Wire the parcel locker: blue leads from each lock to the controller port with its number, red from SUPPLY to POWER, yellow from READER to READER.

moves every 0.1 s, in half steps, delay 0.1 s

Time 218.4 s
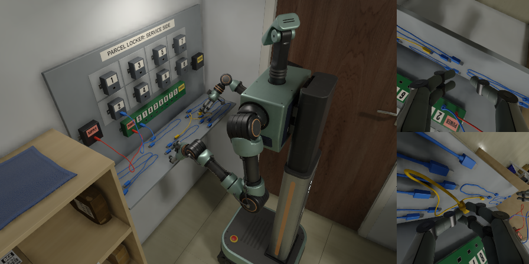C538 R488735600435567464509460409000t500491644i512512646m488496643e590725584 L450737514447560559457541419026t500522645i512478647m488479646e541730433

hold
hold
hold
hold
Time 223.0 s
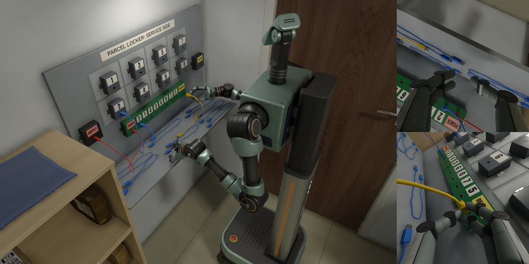C538 R472716618403494476495410543000t500491644i512512646m488496643e593725585 L450737514446560559457541420026t500522645i512478647m488479646e540730434

R477498512500492500500
R480498510500494500500t500510496i500483492
R487496506
hold
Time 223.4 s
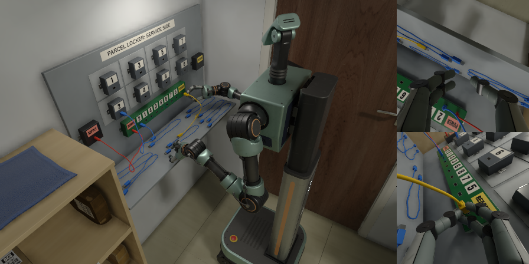C538 R468716620404493472493410544000t500491644i512512646m488496643e587723587 L450737514446560559457541420026t500522645i512478647m488479646e540730434

hold
hold
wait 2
R500498500
R497498501
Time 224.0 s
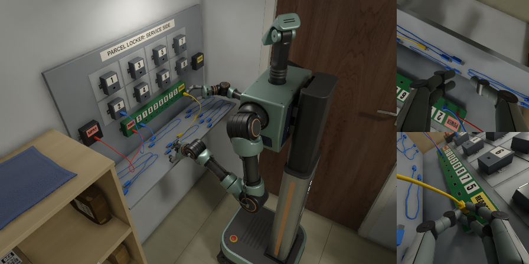C538 R468716620404494472493410544000t500491644i512511646m488496643e586723587 L450737514446560559457541420026t500522645i512478647m488479646e540730434

R496498501
R496498501
R495498503
R495498503
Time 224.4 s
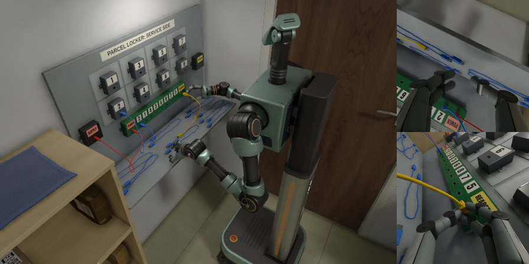C538 R467716621404494472493410544000t500491644i512511646m488496643e585723587 L450737514446560559457541420026t500522645i512478647m488479646e540730434

Rt500513495i500483492m500493497
R496496501500500500500t500516492i500480490m500491495
Rt500520489i500478488m500488493
Rt500523487i500475487m500486492
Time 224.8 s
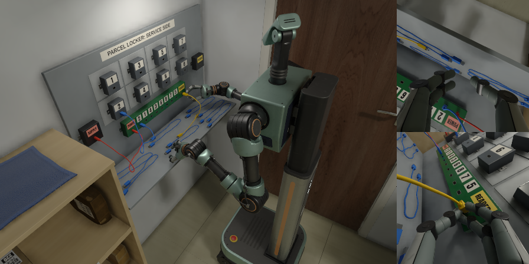C538 R467716621404494471493410544000t500491644i512511645m488496643e584723588 L450737514446560559457541420026t500522645i512478647m488479646e540730434

Rt500526485i500473485m500484490
Rt500528482i500471483m500483488
hold
Rt500528482i500470483
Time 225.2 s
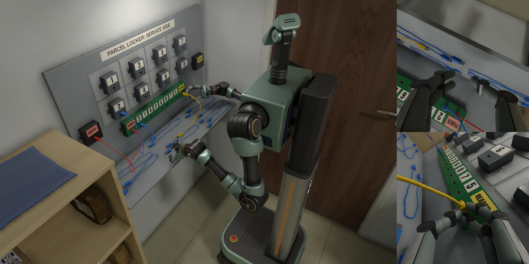C538 R467716621404494471493410544000t500491644i512511645m488493642e584722588 L450737514446560559457541420026t500522645i512478647m488479646e540730434

hold
R496498501
hold
R495498503
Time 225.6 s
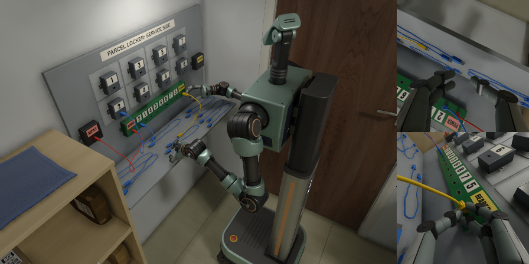C538 R467716621404494471493410544000t500492643i512511645m488493642e584722588 L450737514446560559457541420026t500522645i512478647m488479646e540730434

R495496503
R493496502
R492494499
R492496499
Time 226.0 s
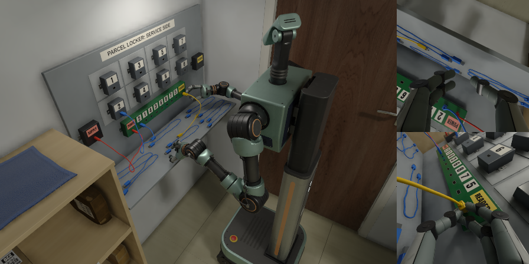C538 R467716622405494471493410544000t500492643i512511645m488493642e583722588 L450737514446560559457541420026t500522645i512478647m488479646e539730434

R490498499
R489498501
hold
R491496501
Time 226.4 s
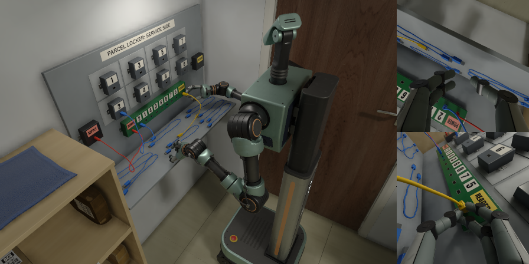C538 R466716622405494471493410544000t500492643i512511645m488493642e583722588 L450737514446560559457541420026t500522645i512478647m488479646e539730434

hold
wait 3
R489496501
R488494498
R485494499
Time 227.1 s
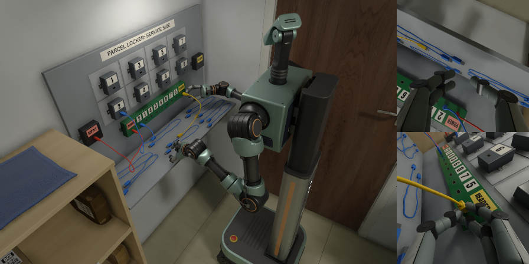C538 R466716622405494471493410544000t500492643i512511645m488493642e583722588 L450737514446560559457541420026t500522645i512478647m488479646e539730434

R483496501
R481496500
R480494502
R478494503t500530480i500474487m500484489
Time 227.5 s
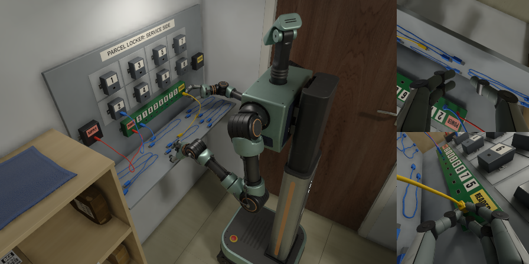C538 R466716622405494471493410544000t500492643i512511645m488493642e582722588 L450737514446560559457540420026t500522645i512478647m488479646e539730434

R478494503
R476496503
hold
hold
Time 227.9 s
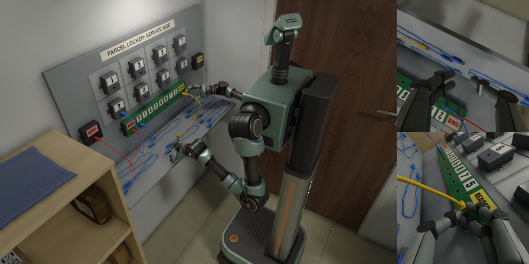C538 R466716622405494470493410544000t500492643i512511645m488493642e581722589 L451737514446560559456540420026t500522645i512478647m488479646e539730434

R479496501
hold
hold
R491496503t500523487i500479491m500488492
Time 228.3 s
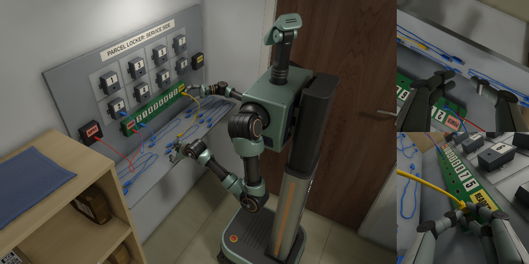C538 R465716622405494471493410544000t500493643i512511645m488493642e581722588 L451737514446560559457541420026t500522645i512478647m488479646e539730434

R497496501500500500500t500508496i500492497m500496497
R499496502t500499500i500501500m500501500
R500496500t500498500i500502500m500502500
Rt500498500i500503500m500502500
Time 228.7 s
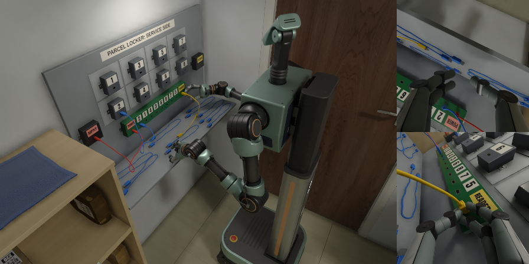C538 R465716622405493470492410544000t500491643i512512646m488495642e582722589 L450737514446560559457541420026t500522645i512478647m488479646e539730434

R501498496t500497500i500504500m500503500
R508496496t500490501i500511500m500521503
R516498497m500522504
R537498504t500491502i500505501m500521504
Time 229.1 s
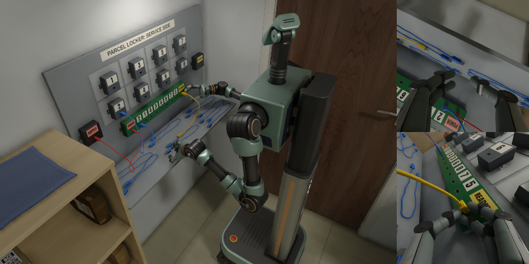C538 R465716622405494471493410544004t500487644i512517646m488499643e582722589 L450737514446560559457541419026t500522645i512478647m488479646e540730434

R561498507502502501500i500500501m500512502
R584496506508506496500
R589492499516508490500m500503500
R558480498525512489500t500499500m500502500
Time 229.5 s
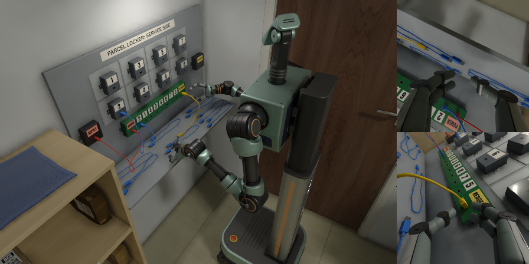C538 R476716623404495472492410542025t500478645i512522647m488519646e595722590 L450737514447560559457541420026t500522645i512478647m488479646e540730433

R521470500531514489500
R492460510534518492500
R482452517535520495500
R479440525535518501500
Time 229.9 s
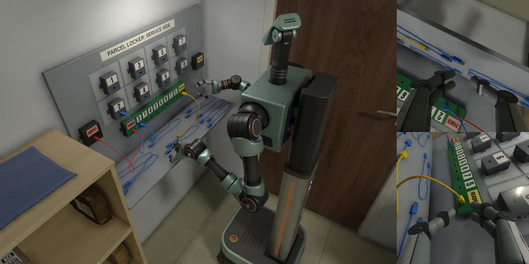C538 R483711624402508482488404524027t500478645i512522647m488521646e607719593 L450737514446560559457541420026t500522645i512478647m488479646e540730434

R479434531537514504500
R479448533536502505500
R477466531534488505500
R480492523532484504500
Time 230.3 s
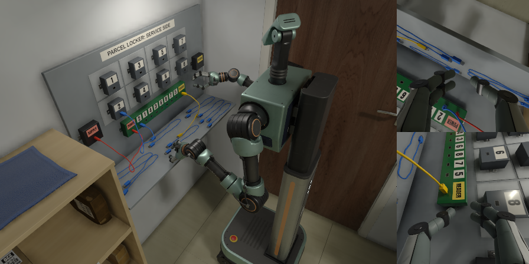C538 R478700631401510493490400499027t500478645i512522647m488521646e602717597 L450737514446560559457541420026t500522645i512478647m488479646e540730434

R482510515535488503500
R487528508538498500500
R487534506539506496500
R491548508539510492500
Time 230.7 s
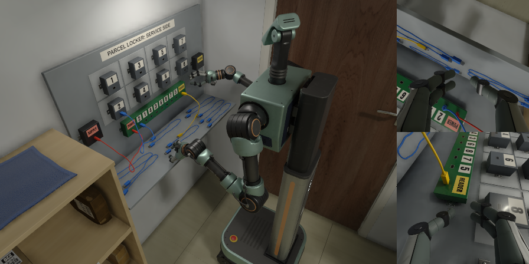C538 R474701635401511488493404474027t500478645i512522647m488521646e595716599 L450737515446560559457541419026t500522645i512478647m488479646e540730434

R492558506537506489500
R495576503536496486500
R497586501532486485500
R499580497528478486500
